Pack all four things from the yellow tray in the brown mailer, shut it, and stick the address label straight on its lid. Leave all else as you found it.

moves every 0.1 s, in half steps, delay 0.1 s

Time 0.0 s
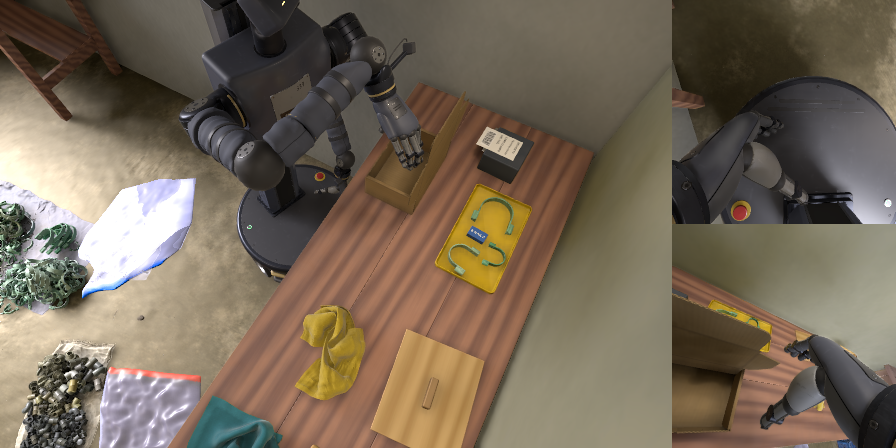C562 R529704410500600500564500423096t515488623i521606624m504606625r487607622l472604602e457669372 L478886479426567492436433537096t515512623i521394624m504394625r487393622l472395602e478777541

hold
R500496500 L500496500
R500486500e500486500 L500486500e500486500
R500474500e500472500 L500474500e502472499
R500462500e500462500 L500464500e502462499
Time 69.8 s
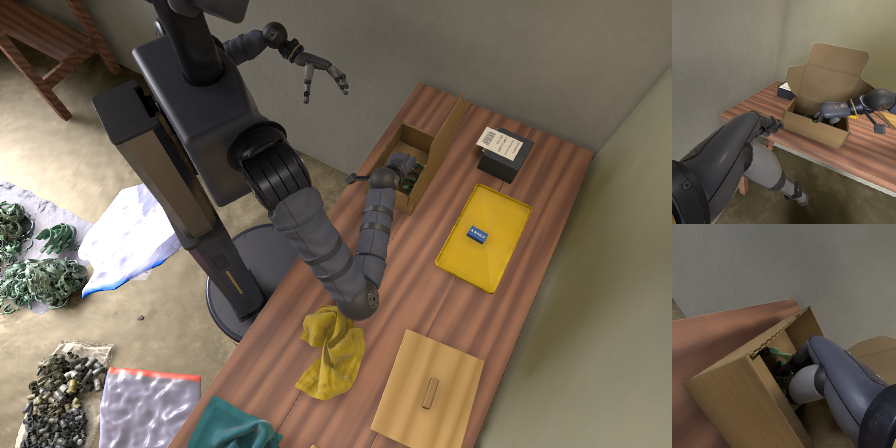C562 R539773433534594510520483596000t514535624i517551626m507543568r490541560l479540554e503731326 L484741485521566428402514485096t515512623i521394624m504394625r487393622l472395602e375734502

Rt500492500i497517500m500500503r500500502l500500502
Rt501495500i498515500m500500504
Rt501498500i499507499m500500505
Ri500501499m500500502r500500502l500500502
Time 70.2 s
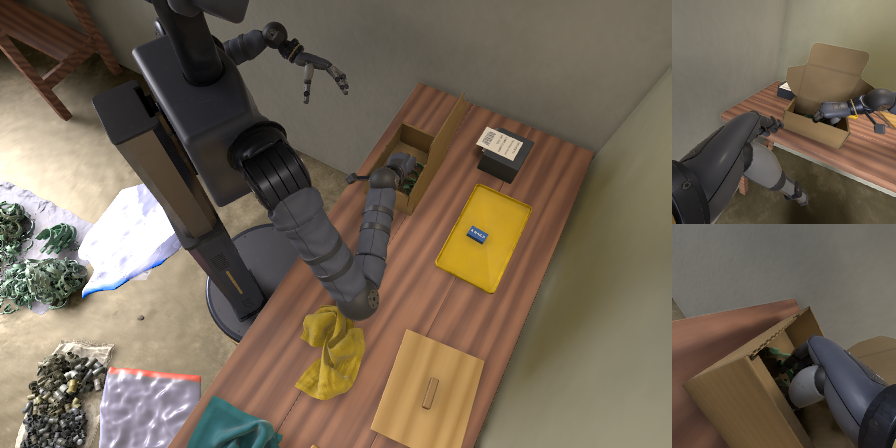C562 R539773433534594510520483596008t515530624i515563626m507543571r490541562l478540556e503731326 L484741485521566428402514485096t515512623i521394624m504394625r487393622l472395602e375734502

Rm500500502r500500502
Rr500500502l500500502
Rr500500502
Rr500500502
hold
Rl501499501
hold
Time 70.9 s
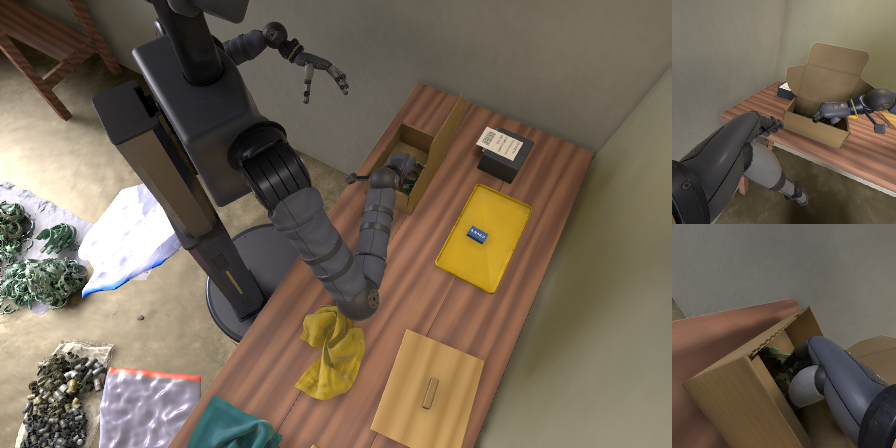C562 R539773433534594510520483596008t515531624i515563625m507543574r490541566l478540559e503731326 L484741485521566428402514485096t515512623i521394624m504394625r487393622l472395602e375734502

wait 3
R500482500t501489500i500509500
R500460500t501478500i500517500
R500430500t500469499i500527500
R501408502501500502500t499476500i499523500
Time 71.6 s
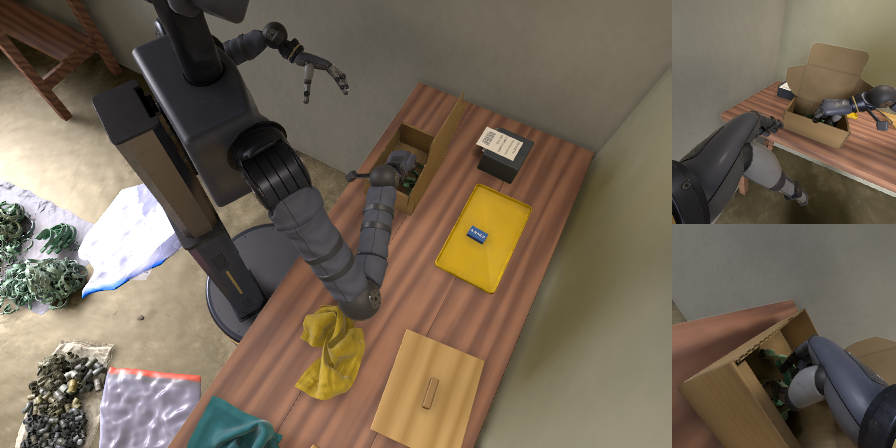C562 R539769432534594510520483596016t516524624i515568625m507543574r490541566l479539559e504730326 L484741485521566428402514485096t515512623i521394624m504394625r487393622l472395602e375734502

R499396507501500511500t499492500i500510500
R496394514501502522500i500501500
R498392522501506527500t500504500
R501392527502508529500
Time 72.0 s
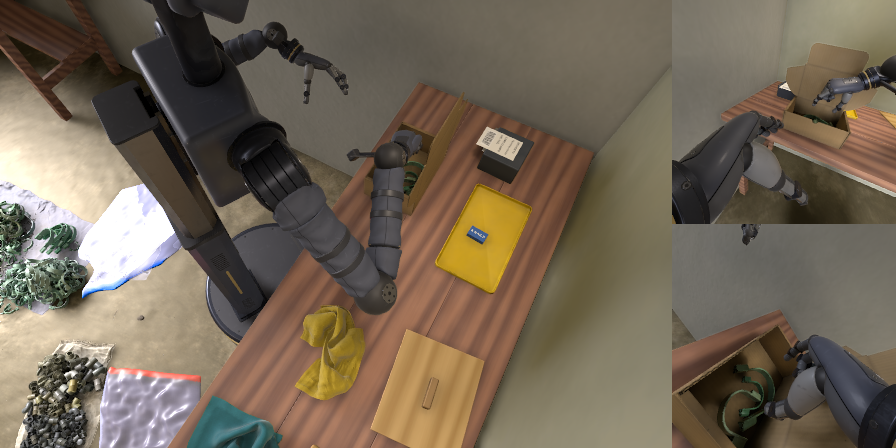C562 R539747434526596511522484596048t515503624i515589625m507543574r490541566l479539559e514725329 L484741485521566428402514485096t515512623i521394624m504394625r487393622l472395602e375734502

R505392527502510529500
R512394523502512529500
R522394520501514527500
R530396518500516525500e552460577
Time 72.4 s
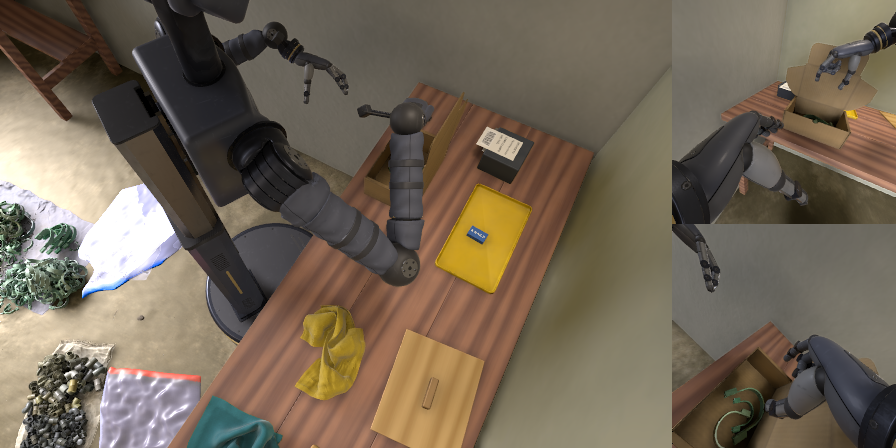C562 R539723440505599511533488594045t515506624i515588625m507543574r490541566l479539559e526720344 L484741485521566428402514485096t515512623i521394624m504394625r487393622l472395602e375734502

R541400513499518523500
R551404507500520521500
R566412497500522518500
R576424489499522516500e533434514
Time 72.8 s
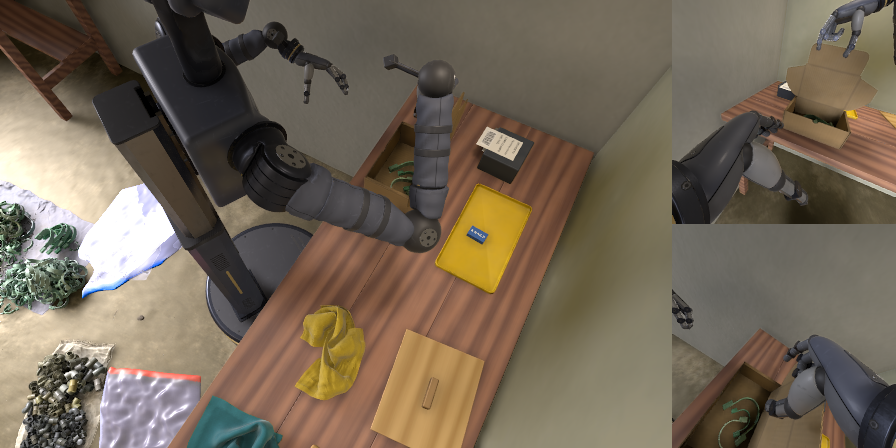C562 R547701442489599511547496588045t515506624i515588625m507543574r490541566l479539559e537710358 L484741485521566428402514485096t515512623i521394624m504394625r487393622l472395602e375734502

R587440477499526514500e528434490
R594458464499528512500e518450483
R596482454501530511500e508472477
R595500448501530511500
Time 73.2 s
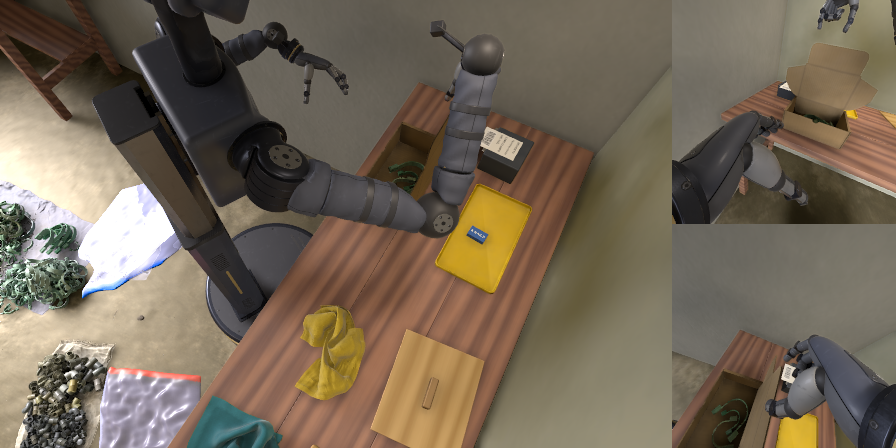C562 R566687438480597513563503578045t515506624i515588625m507543574r490541566l479539559e543696359 L484741485521566428402514485096t515512623i521394624m504394625r487393622l472395602e375734502

R590520439502532508500
R581534435502534504500
R569548430502536504500
R559558428504538503500
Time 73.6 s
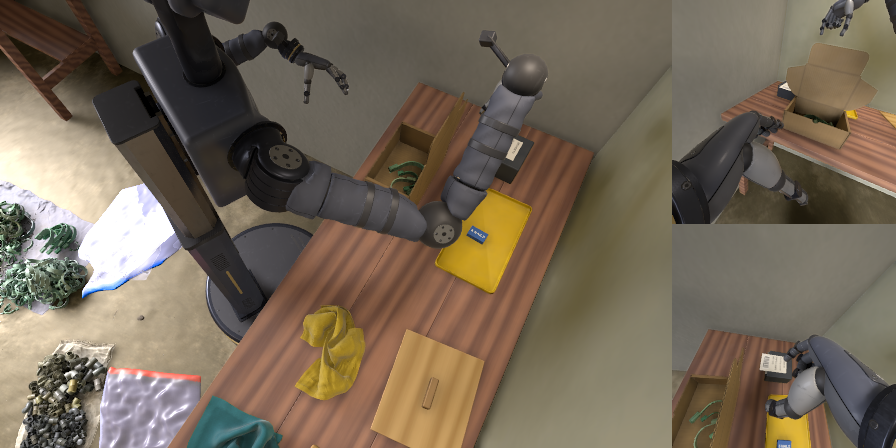C562 R585690425477595520579507560045t515506624i515588625m507543574r490541566l479539559e542695351 L484741485521566428402514485096t515512623i521394624m504394625r487393622l472395602e375734502

R547566430505538502500
R535568434504536500500e463542447
R523572436506536499500e458546450
R513574439508538498500
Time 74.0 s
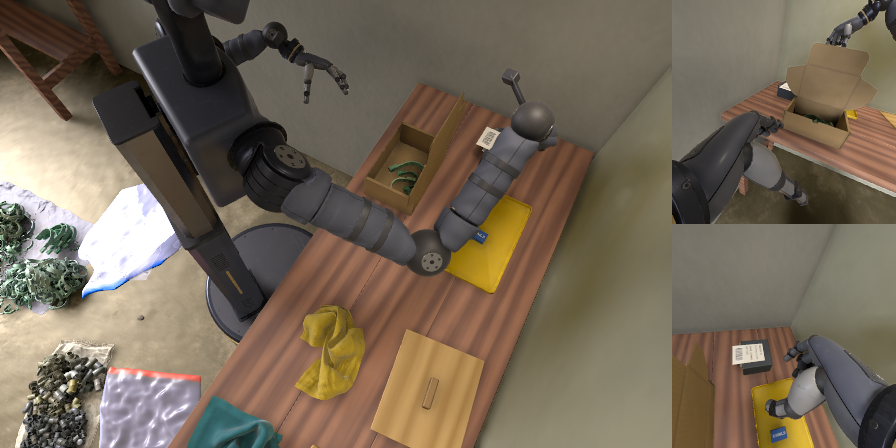C562 R597704410482594529593507536045t515506624i515588625m507543574r490541566l479539559e536703339 L484741485521566428402514485096t515512623i521394624m504394625r487393622l472395602e375734502

R503572442507538496500
R496572446507536496500
R490572451510536497500
R485570454512536496500
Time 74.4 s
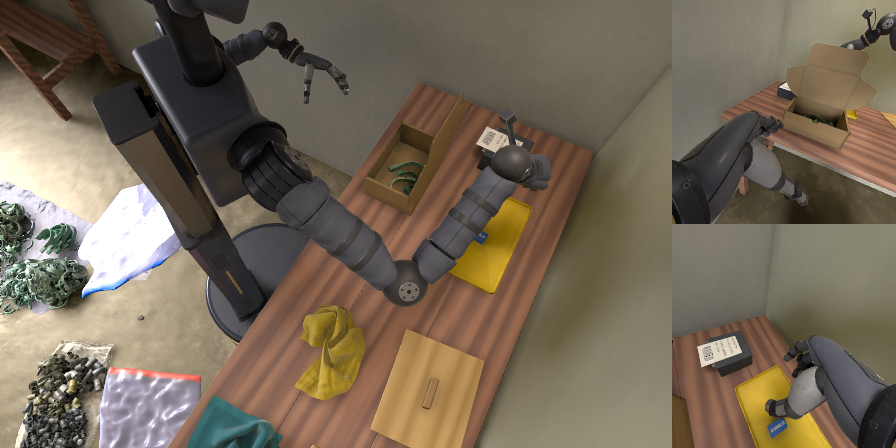C562 R598721397494592539600503508045t515506624i515588625m507543574r490541566l479539559e524712326 L484741485521566428402514485096t515512623i521394624m504394625r487393622l472395602e375734502

R479568457512536496500
R474568459511534494500
R470566464512534493500
R467564468515534494500
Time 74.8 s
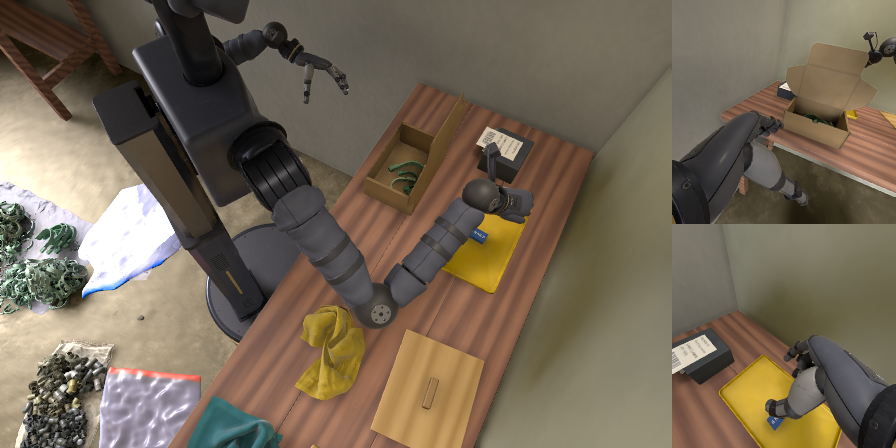C562 R595736387509588546598500481045t515506624i515588625m507543574r490541566l479539559e509721318 L484741485521566428402514485096t515512623i521394624m504394625r487393622l472395602e375734502

R465562473515534494500
R465560476514534493500
R465560480516534492500
R471560488514530493500
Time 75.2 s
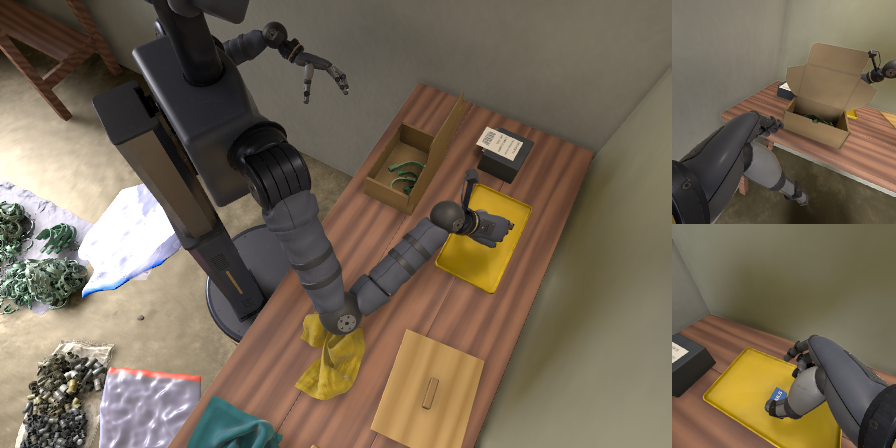C562 R588749381527581552590499456045t515506624i515588625m507543574r490541566l479539559e491733319 L484741485521566428402514485096t515512623i521394624m504394625r487393622l472395602e375734502

R487556500509520495500
R501548511505510497500
R505530509
R502510504
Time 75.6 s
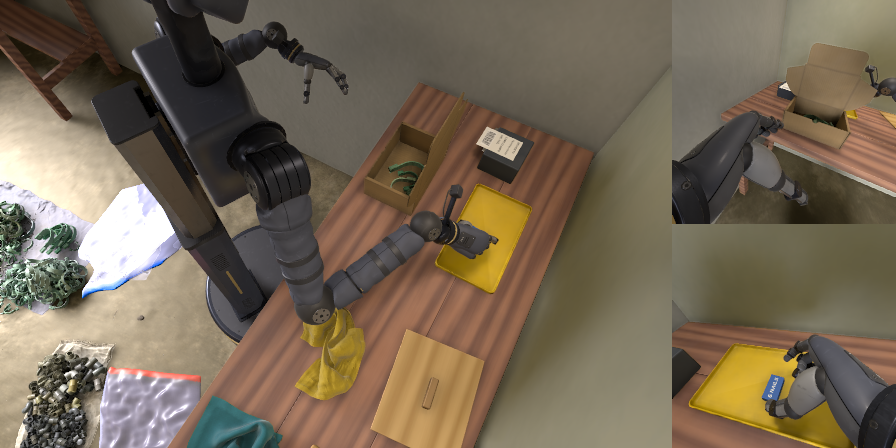C562 R585761380538576553581500442045t515506624i515588625m507543574r490541566l479539559e478741328 L484741485521566428402514485096t515512623i521394624m504394625r487393622l472395602e375734502

hold
hold
R506518508500498500500
R513536516500496500500e509504509
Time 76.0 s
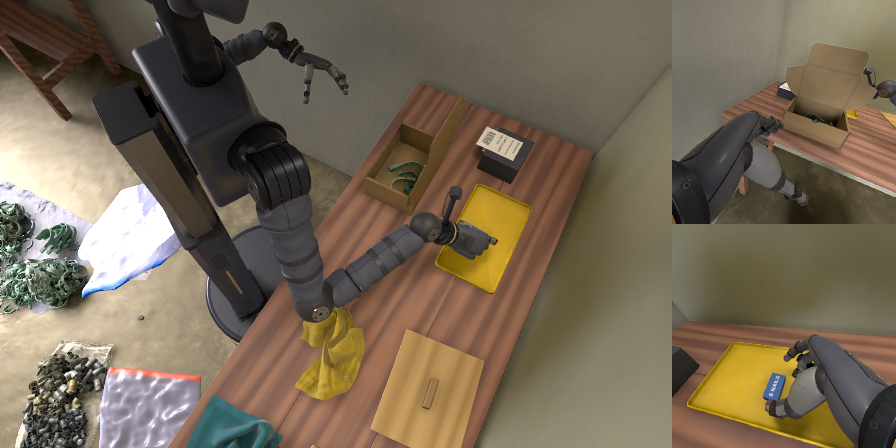C562 R585762381539575553581500442045t515506624i515588625m507543574r490541566l479539559e478742328 L484741485521566428402514485096t515512623i521394624m504394625r487393622l472395602e375734502

R512540514e507504510
R509536509500498500500
R504532507
R502528504
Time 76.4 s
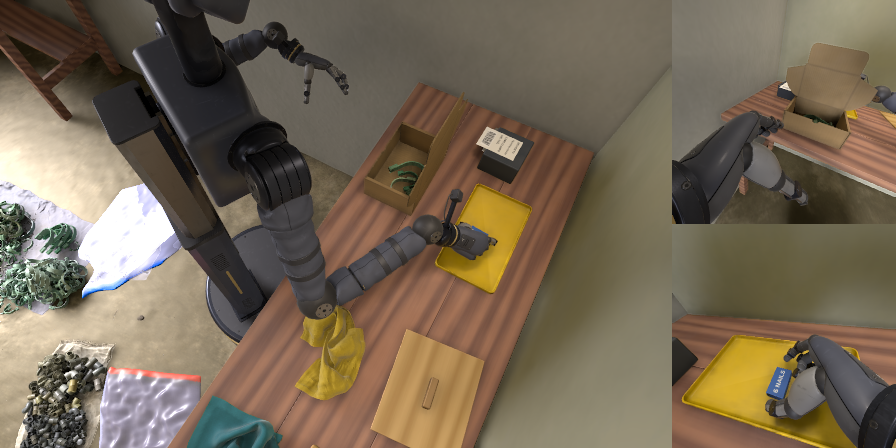C562 R588770384537575554583500443045t515506624i515588625m507543574r490541566l479539559e479743331 L484741485521566428402514485096t515512623i521394624m504394625r487393622l472395602e375734502

R500516500
hold
hold
hold
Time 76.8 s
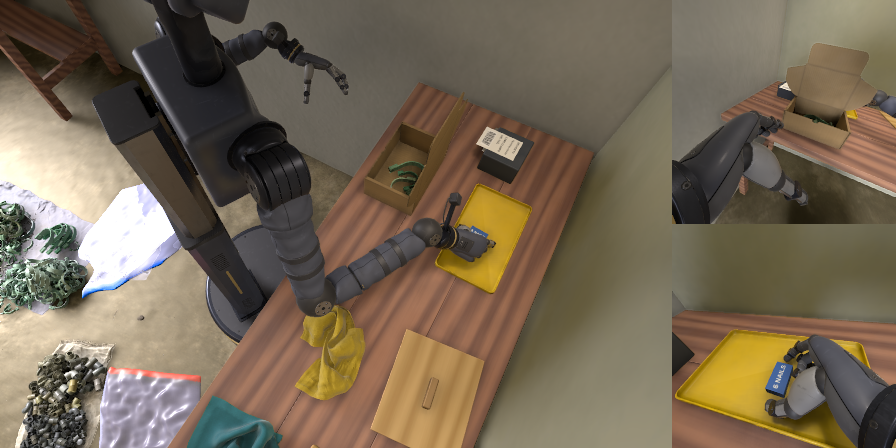C562 R588774384537575554583500444045t516506624i515588625m507543574r490541566l479539559e479744332 L484741485521566428402514485096t515512623i521394624m504394625r487393622l472395602e375734502

Rt499505500i500495500
hold
Rt499505500i500495500
Rt499504500i500495500
Rt499504500i500495500
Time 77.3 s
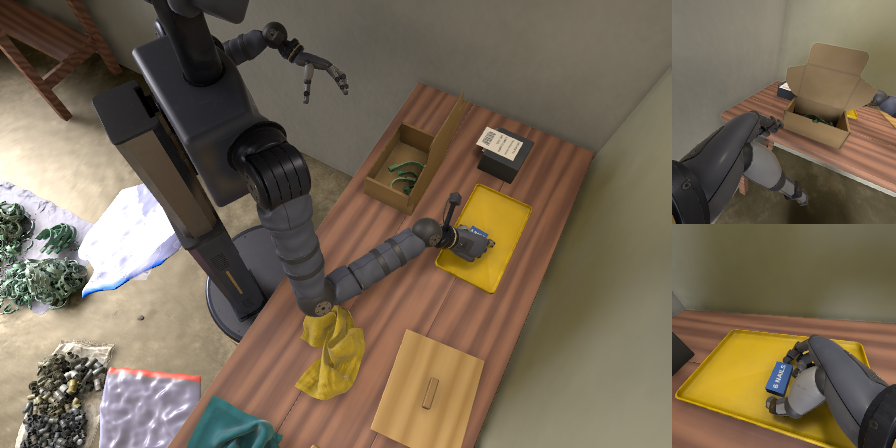C562 R588774384537575554583500444038t516510624i515583625m507543574r490541566l479539559e479744332 L484741485521566428402514485096t515512623i521394624m504394625r487393622l472395602e375734502

Rt499504500i500495500
Rt499504500i500495500
Rt499504500i500495500
Rt499504500i500495500
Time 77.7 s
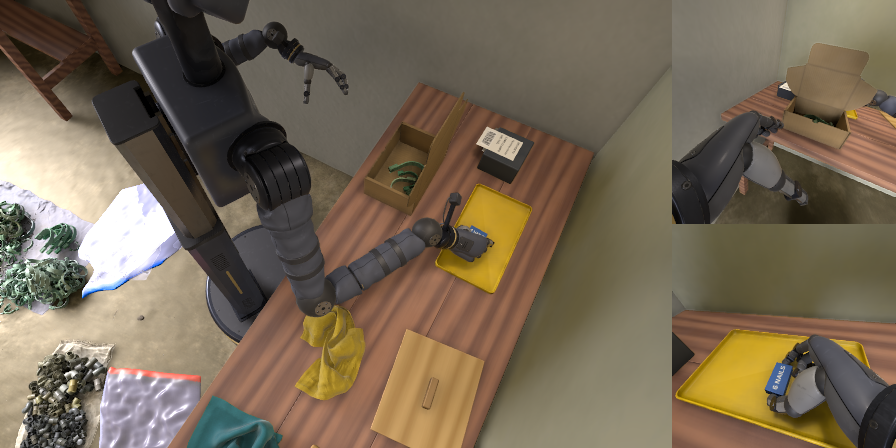C562 R588774384537575554583500444032t516513624i515577625m507543574r490541566l479539559e479744332 L484741485521566428402514485096t515512623i521394624m504394625r487393622l472395602e375734502

Rt499500500i500499500
Rt499505499i500495499r500500499
Rt500509499i501491499m500500497r500500497l500500497
Rt500512499i501489498l501500497
Rm500500497r500500497
Rt500513499i501488498m500500497r500500497l501501498
Rm500500497l501500498
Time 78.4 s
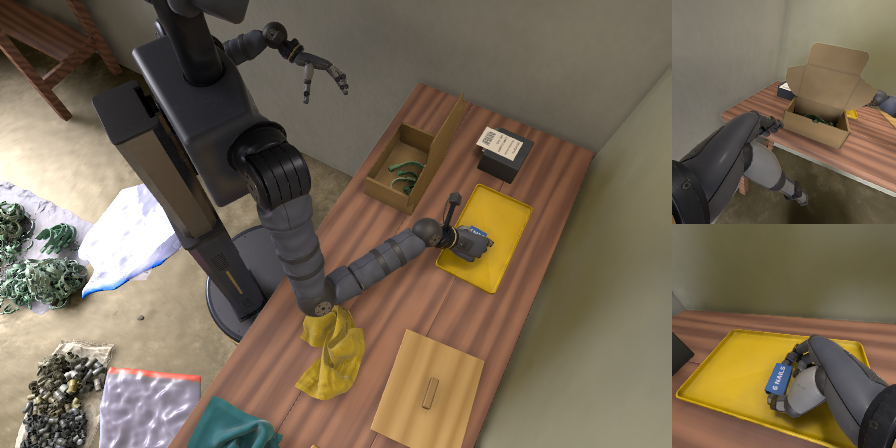C562 R588774384537575554583500444029t516515624i515575625m507543571r490540563l479539557e479744332 L484741485521566428402514485096t515512623i521394624m504394625r487393622l472395602e375734502

Rm500500497r500500497l500500498
Rm500500497r500500497l500500498
hold
R500490500t499511498i501489498m500500497r500501497l500501498
R499468498m500500497l500501498
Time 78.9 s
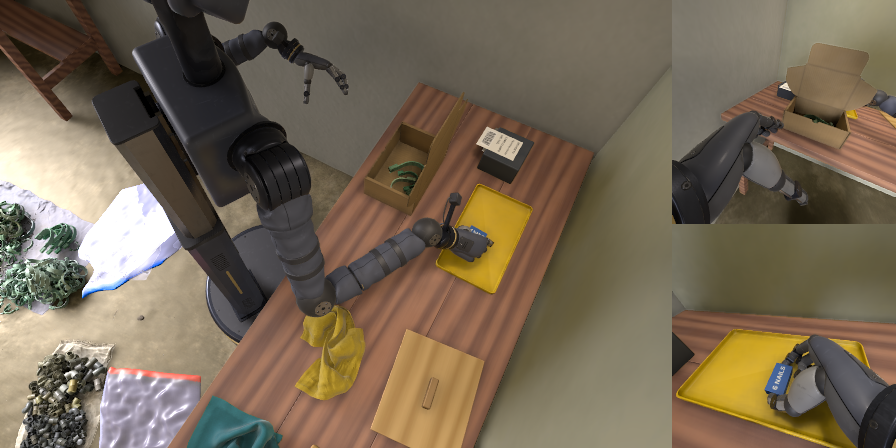C562 R588774384537575554583500444029t516515624i515575625m507544566r490540559l479540553e479744332 L484741485521566428402514485096t515512623i521394624m504394625r487393622l472395602e375734502

R489446488t500509499i501491499
R473434471m500501498r500501499l500501499
R466438466l500501499e483476450
R469452467
